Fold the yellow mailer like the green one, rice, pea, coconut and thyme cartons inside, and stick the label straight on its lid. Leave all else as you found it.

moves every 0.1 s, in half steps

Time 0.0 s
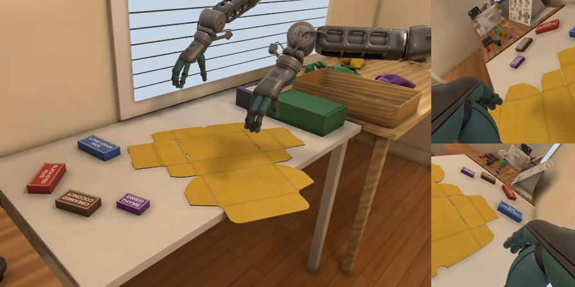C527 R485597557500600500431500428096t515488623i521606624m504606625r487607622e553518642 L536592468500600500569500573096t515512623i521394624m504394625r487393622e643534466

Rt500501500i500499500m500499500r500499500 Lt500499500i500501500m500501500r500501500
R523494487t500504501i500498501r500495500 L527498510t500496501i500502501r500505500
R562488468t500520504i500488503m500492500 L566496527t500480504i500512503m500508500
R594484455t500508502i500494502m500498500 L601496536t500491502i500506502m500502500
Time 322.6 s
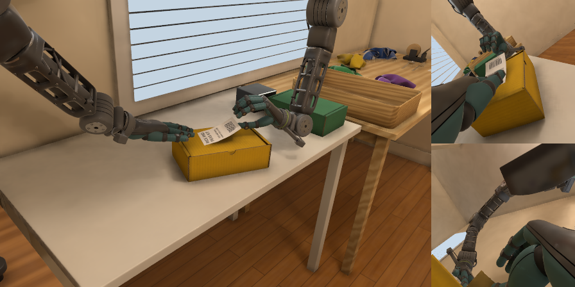C527 R524600483408522467486405473023t514527624i521566626m504566625r487567622e586531537 L472618458522596519427529438029t555396574i527358599m505347602r482355597e417508385

hold
R498500508500494500500
R497500516500488500500
R497500514500490500500
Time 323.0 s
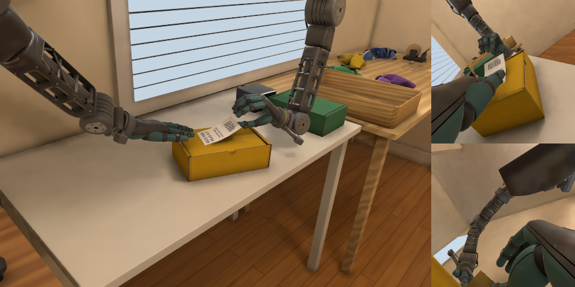C527 R523600485410522462488405473023t514527624i521566626m504566625r487567622e585530539 L472618458522596519427529438029t555396574i527358599m505347602r482355597e417508385

hold
hold
hold
L533504526
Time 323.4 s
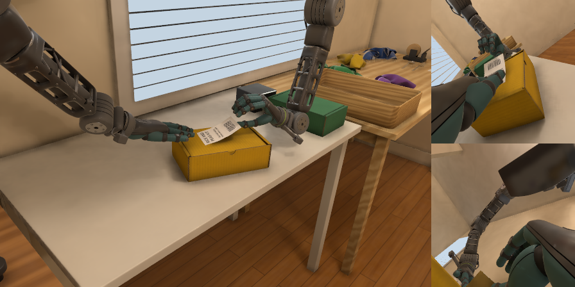C527 R523600485410522461488405473023t514527624i521566626m504566625r487567622e584530539 L472618458522596519427529438029t555396574i527358599m505347602r482355597e417508385

L564508547
L565518549
L538526531
L514532509
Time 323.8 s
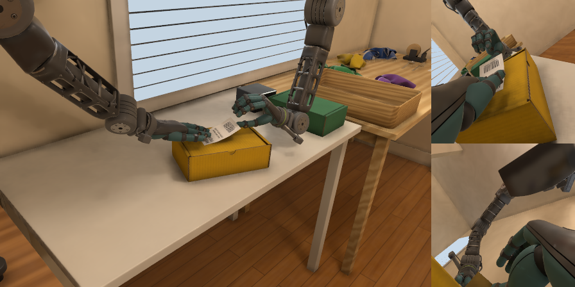C527 R524600485410522461488405473023t514527624i521566626m504566625r487567622e584530539 L484622467522596519427529438029t555396574i527358599m505347602r482355597e420515393

L502532500
L496532499
R502500500 L494530499i500499498
R507502504 L495524497i499504504
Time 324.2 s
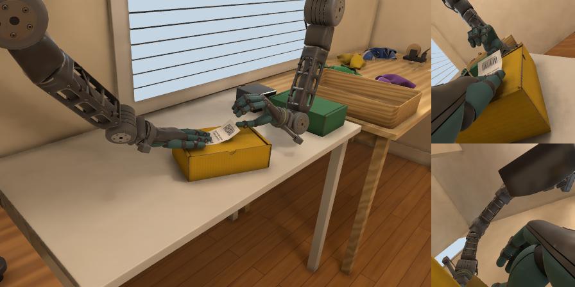C527 R524600485410522461488404473023t514527624i521566626m504566625r487567622e584530539 L483626467524595521427532439032t555396574i528354594m505343597r483352593e424519393

R515504507 L497518497495500505500i499502502m499503504r499504505
R519506508 Li499505504r499505506
R521506509 Lm499504506
R519506506 Li499504503m499505507r499506507
